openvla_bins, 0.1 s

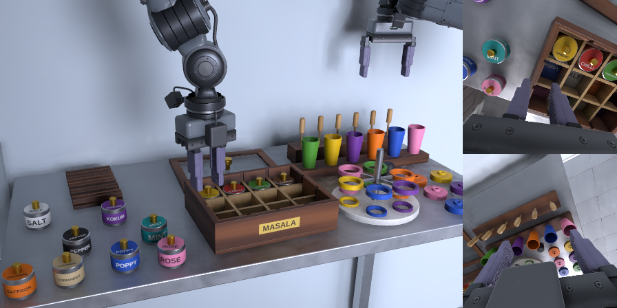R 375 -203 1210, 0 93 37, 100 -3 8, 94. L -44 46 883, 1 93 37, 84 -20 49, 32. Base. Camera 479, 0 -93 -37

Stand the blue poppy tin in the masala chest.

128 128 128 128 128 128 255 114 133 117 128 127 128 86 128 128 128
